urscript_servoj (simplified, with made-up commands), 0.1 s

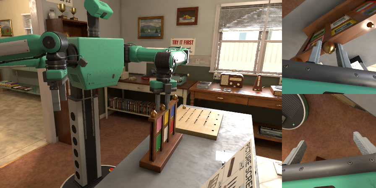R joints 101 81 -90 123 -83 98 -12, 436 -412 319, 0 0 -100, 82 -58 0, 110. L joints 90 13 -89 84 90 -91 -134, 607 -26 251, -1 0 -100, 42 91 -1, 34. Torso joints 718. Base. Camera 1106 -704 527, -66 71 -25, 73 68 1
right: servoj([1.7617, 1.4191, -1.5646, 2.1526, -1.4417, 1.7158, -0.2116])
right: rq_move(0)
left: servoj([1.5630, 0.2248, -1.5516, 1.4640, 1.5654, -1.5834, -2.3340])
left: rq_move(176)
set_torso([0.718])
set_base([0.000, 0.000, 0.0000])

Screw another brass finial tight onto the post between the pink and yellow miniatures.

right: servoj([1.7456, 1.4201, -1.5588, 2.1547, -1.4495, 1.7083, -0.2117])
left: servoj([1.5524, 0.2259, -1.5439, 1.4693, 1.5457, -1.5888, -1.8417])
set_torso([0.723])
set_base([0.000, 0.000, 0.0001])
